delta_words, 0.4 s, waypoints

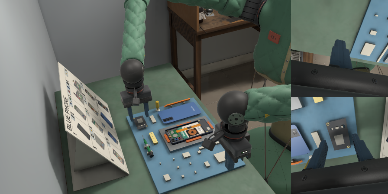R -104 775 920, 1 100 0, -95 0 -31, 52. L 173 701 584, 0 100 0, -31 0 95, 0. Camera 829, -6 60 80, 99 10 0

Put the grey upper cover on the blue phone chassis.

R down 24 tipaway 0 L right 0
